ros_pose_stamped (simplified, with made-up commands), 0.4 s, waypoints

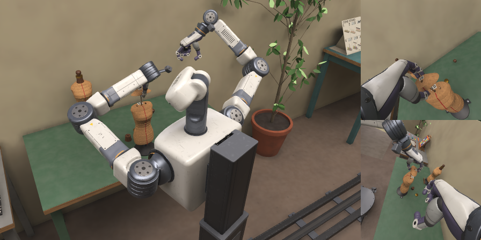R 434 -374 1256, -11 9 -99, 62 79 0, 34, tips 15 12 111, 15 81 112, 6 43 74, -10 40 66, -22 39 59. L 520 -138 1147, 21 -6 -98, -94 25 -22, 44, tips 15 -17 124, 24 -76 126, 6 -75 125, -10 -42 57, -22 -42 52. Base. Camera -481 627 1889, 56 -58 -59, -71 -70 1
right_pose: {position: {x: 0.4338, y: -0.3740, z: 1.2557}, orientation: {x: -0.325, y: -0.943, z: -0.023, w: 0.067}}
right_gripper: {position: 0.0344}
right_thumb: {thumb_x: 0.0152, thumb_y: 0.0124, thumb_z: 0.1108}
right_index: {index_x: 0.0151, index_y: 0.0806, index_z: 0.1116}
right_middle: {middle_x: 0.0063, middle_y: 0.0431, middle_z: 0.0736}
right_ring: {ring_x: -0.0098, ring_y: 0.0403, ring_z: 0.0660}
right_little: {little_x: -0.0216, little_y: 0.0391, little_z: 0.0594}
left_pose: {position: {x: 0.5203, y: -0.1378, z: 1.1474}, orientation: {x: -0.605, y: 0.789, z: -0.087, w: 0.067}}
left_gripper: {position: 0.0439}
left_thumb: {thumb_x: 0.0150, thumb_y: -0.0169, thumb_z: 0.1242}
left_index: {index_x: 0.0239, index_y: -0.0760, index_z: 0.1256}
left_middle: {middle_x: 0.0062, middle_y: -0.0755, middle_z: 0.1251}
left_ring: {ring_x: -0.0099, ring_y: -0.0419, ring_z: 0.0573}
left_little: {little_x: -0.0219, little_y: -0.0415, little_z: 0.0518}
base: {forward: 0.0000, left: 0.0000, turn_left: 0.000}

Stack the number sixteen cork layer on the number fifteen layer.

right_pose: {position: {x: 0.4336, y: -0.3738, z: 1.2561}, orientation: {x: -0.325, y: -0.943, z: -0.023, w: 0.067}}
right_gripper: {position: 0.0335}
right_thumb: {thumb_x: 0.0148, thumb_y: 0.0129, thumb_z: 0.1108}
right_index: {index_x: 0.0151, index_y: 0.0808, index_z: 0.1117}
right_middle: {middle_x: 0.0063, middle_y: 0.0437, middle_z: 0.0730}
right_ring: {ring_x: -0.0099, ring_y: 0.0400, ring_z: 0.0656}
right_little: {little_x: -0.0214, little_y: 0.0391, little_z: 0.0595}
left_pose: {position: {x: 0.5204, y: -0.1350, z: 1.1434}, orientation: {x: -0.612, y: 0.777, z: -0.111, w: 0.096}}
left_gripper: {position: 0.0296}
left_thumb: {thumb_x: 0.0152, thumb_y: -0.0241, thumb_z: 0.1234}
left_index: {index_x: 0.0232, index_y: -0.0725, index_z: 0.1249}
left_middle: {middle_x: 0.0062, middle_y: -0.0726, middle_z: 0.1246}
left_ring: {ring_x: -0.0100, ring_y: -0.0412, ring_z: 0.0578}
left_little: {little_x: -0.0216, little_y: -0.0415, little_z: 0.0517}
base: {forward: -0.0003, left: -0.0006, turn_left: -0.001}
